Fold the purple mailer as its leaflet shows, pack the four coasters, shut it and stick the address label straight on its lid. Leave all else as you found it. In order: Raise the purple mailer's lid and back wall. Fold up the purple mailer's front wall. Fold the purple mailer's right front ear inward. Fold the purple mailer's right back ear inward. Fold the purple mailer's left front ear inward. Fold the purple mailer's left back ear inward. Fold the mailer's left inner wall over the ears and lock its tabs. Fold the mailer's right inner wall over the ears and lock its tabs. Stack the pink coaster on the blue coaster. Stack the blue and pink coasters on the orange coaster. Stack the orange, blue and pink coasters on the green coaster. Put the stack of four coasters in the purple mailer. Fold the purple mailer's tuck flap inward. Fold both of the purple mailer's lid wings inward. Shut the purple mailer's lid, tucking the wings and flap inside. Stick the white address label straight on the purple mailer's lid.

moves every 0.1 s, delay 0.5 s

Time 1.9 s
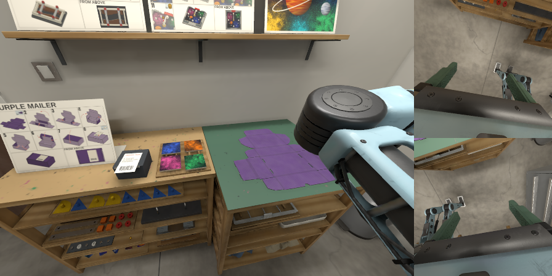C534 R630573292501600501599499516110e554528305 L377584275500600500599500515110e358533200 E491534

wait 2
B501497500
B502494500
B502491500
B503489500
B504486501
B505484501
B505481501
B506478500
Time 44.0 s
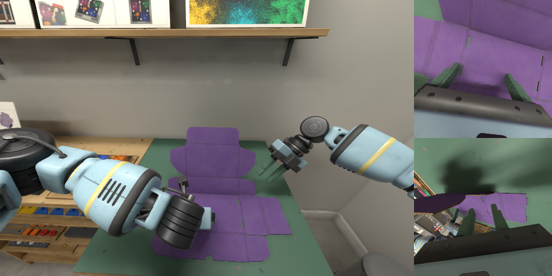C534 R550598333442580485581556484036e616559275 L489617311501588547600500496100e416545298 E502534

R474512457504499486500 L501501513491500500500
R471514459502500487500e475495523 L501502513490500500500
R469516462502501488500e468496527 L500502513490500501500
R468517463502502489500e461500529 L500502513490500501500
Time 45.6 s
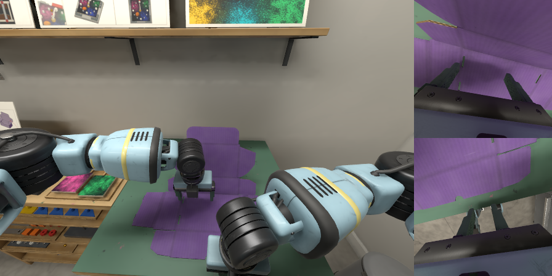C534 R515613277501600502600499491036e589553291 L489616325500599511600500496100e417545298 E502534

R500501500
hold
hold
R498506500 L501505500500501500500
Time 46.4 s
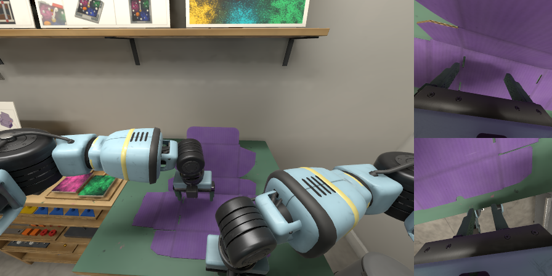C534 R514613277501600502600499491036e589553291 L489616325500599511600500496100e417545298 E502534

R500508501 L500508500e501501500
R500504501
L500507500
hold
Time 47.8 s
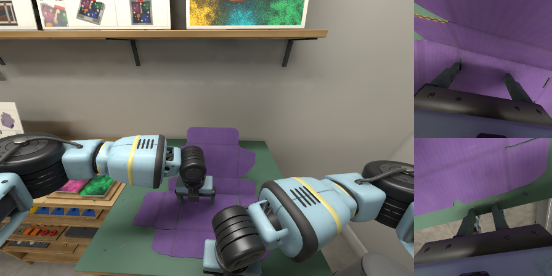C534 R513622279501600502600499490036e588558292 L490622326499599511600501495100e419548300 E502534

R500503508 L500518500
R501503508
hold
hold
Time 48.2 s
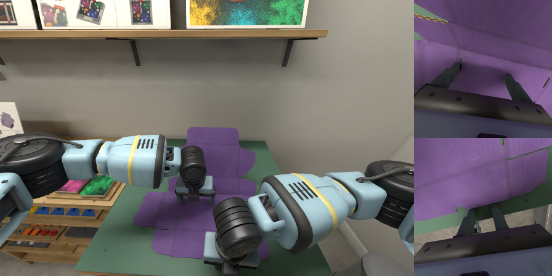C534 R513622282501600501600499490036e589558291 L490622326499599511600501495100e419548300 E502534

R501500508
R501497508502501502500
R500495508502501507500
R500495508502500511500
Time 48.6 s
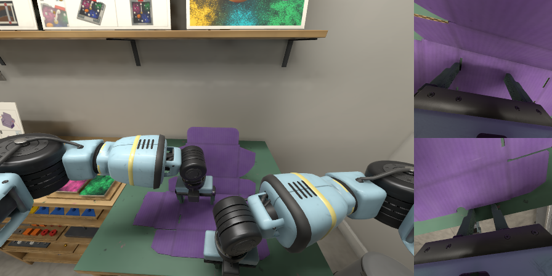C534 R513622283501600501600499491036e589558292 L490622326499599512600501495100e419548300 E502534

R500497509504499511500
R500499508507497508500
R499499508509494504500
R500499507511493501500e501493501
R499497507514495500500
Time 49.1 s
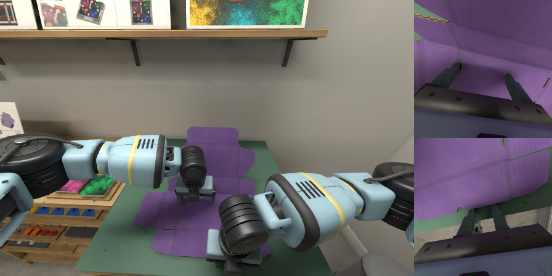C534 R513621283497600501600503491036e592558291 L490622326499599511600501495100e419548300 E502534

R499494508516498500500
R499491510513500499500
R498487512509501498500
R498485515506501498500
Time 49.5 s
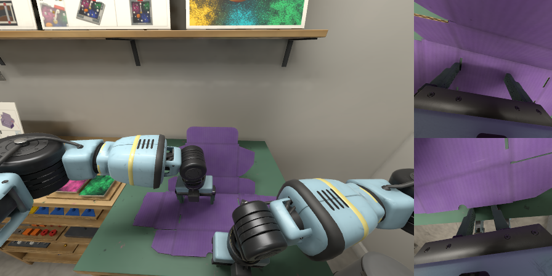C534 R513620283486599507599515498037e598560288 L490622326499599512600501496100e418548300 E502534

R498484519504501499500
R498485525504502499500
R499488528504502499500
R500494521
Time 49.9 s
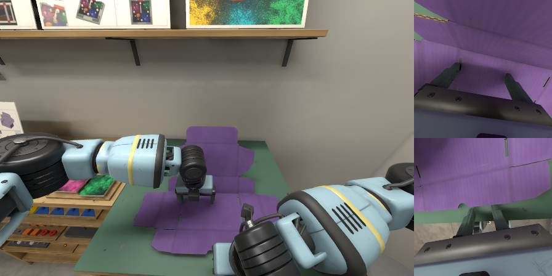C534 R514618284486596524599513504037e596557289 L490622327499599512600501496100e418548300 E502534

hold
hold
hold
R501500514502501501500e504495499
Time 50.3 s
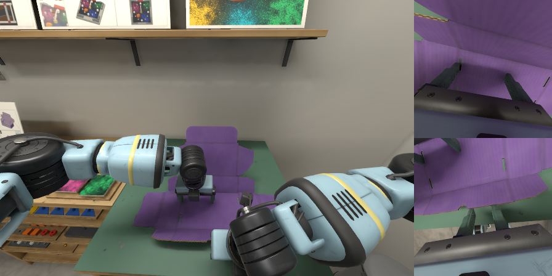C534 R514611290491595530600510501036e594552290 L490622327499599512600501497100e419548300 E502534

R503498525505502502500
R504498530507501502500
R503500529508500502500
R501504527509499502500
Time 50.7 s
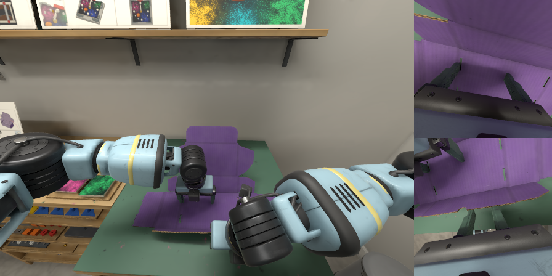C534 R514610293491595531600509501036e594551290 L490622326499599512600501497100e419548300 E502534

R501508525508499502500
R501509523506499502500
R501509521504499502500
R501506516
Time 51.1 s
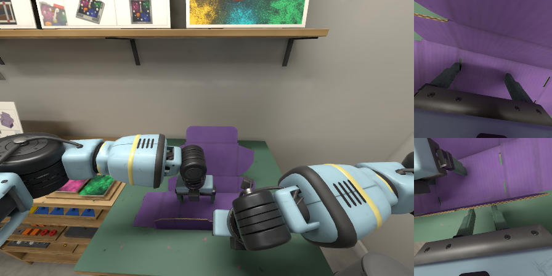C534 R515609300489593536599512500036e597550289 L490622326499599512600501497100e419547300 E502534

R500502510 L499519497
R500495496498500501500e501494499
R499488481495499501500e502491499
R498489470492498502500e505494498
